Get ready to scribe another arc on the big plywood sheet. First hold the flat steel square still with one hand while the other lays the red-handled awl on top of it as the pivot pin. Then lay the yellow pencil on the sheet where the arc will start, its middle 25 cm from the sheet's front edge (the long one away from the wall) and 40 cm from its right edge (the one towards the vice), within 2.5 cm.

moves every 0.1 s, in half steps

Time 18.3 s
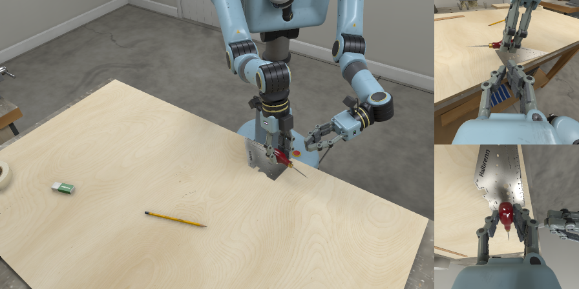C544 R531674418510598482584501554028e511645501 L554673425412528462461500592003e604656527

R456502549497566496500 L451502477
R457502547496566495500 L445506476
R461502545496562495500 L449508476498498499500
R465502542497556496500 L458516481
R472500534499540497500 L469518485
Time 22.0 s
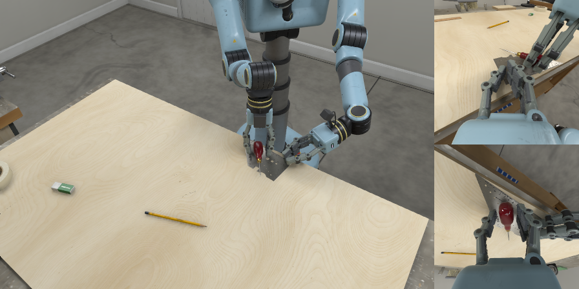C544 R520681431500599485600500497042e507658511 L540678419412526461459500591003e599642517

R499470502488502500500
R499458502482502499500
R499456502479500500500
R498468499485500498500
hold
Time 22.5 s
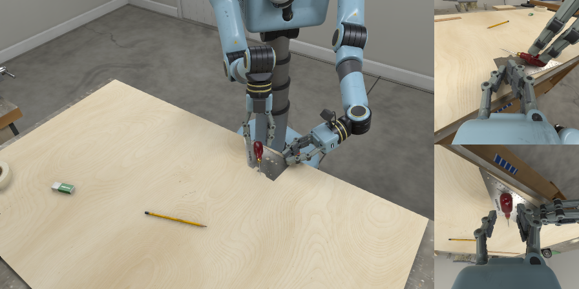C544 R520672431500596471600499496042e508661513 L540678419412526461459500591002e599642517

R499500497500500500500
hold
hold
R511502485507508499460 L510494506
R520504468513516498460 L527474513
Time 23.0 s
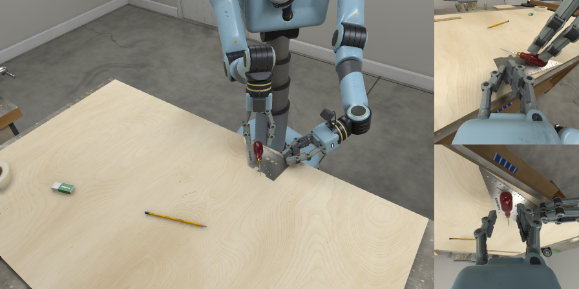C544 R520672430500596473600499494041e509660512 L540677419412527461459500591003e599644518

R533504450520524497460 L552454522
R538506444524530495466 L571442533
R540514445524532495500 L581442539
R535522451524530495500 L585442541
R525530464519524495500 L580448538
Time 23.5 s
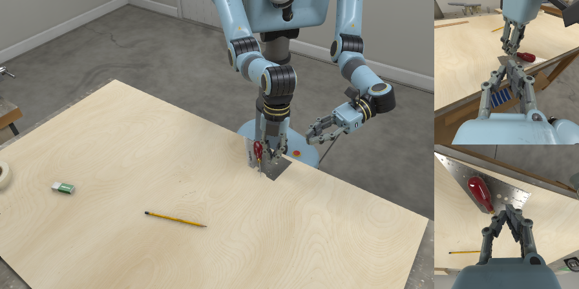C544 R529676417498600493595500470000e513638497 L557664426413528460458500591003e603658529

R514532478514520496500 L570454535
R507532492508512498500 L556462527
R502526497 L543470522
R499522497498502499500 L526482515
R498518499
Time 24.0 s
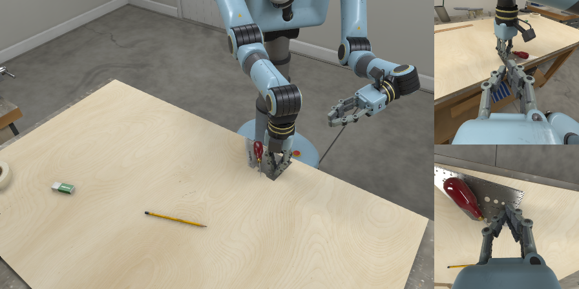C544 R531682415499600501592501461000e513627492 L570656433413528460458500591003e611661532

hold
hold
hold
R500516500500500500500
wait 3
L500500496
hold
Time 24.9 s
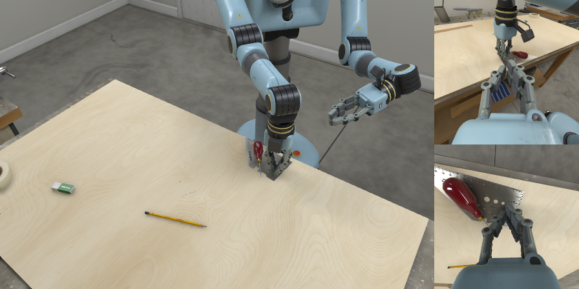C544 R531682415500600500592500461000e513627492 L570656433412527460459500591003e611661532

hold
hold
R492516502
R479518509
R460520514
R439522519501498503500 L498500499
